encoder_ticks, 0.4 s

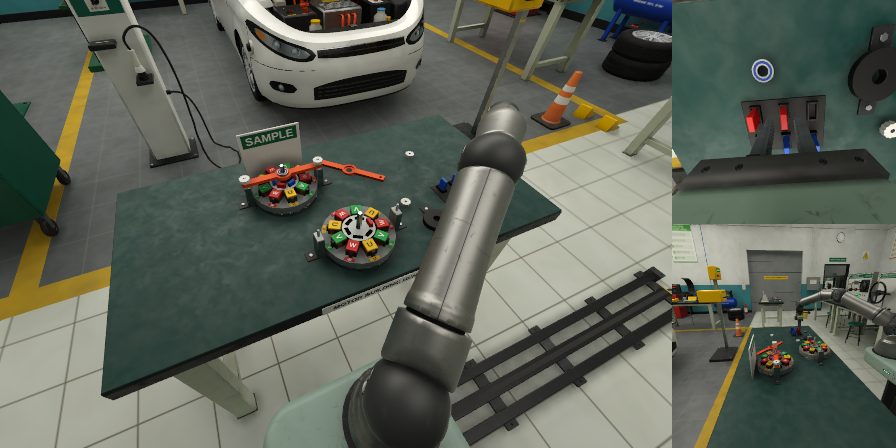R joints 51 60 -3 50 3 70 -53, 471 -549 61, 0 0 -100, 0 100 0, 28. Torso joints 503. Camera 4 118 671, 60 -26 -76, -40 -91 0
2625,2728,2017,2620,2078,2847,1446,28,503

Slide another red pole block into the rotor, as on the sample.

2625,2734,2018,2627,2078,2834,1446,0,503
